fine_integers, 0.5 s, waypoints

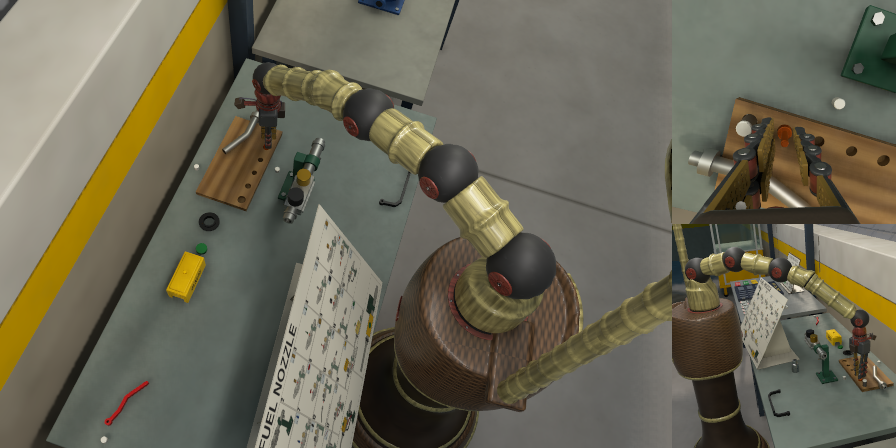R 677 -476 61, 1 -1 -100, -25 97 -1, 23. Base. Camera 374 526 1556, 2 -46 -89, -97 -23 9
67724,-47621,6054,-3975,31096,-105,2268,0,0,0

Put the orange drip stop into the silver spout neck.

67752,-47559,5995,-4022,31097,-36,0,2,24,1
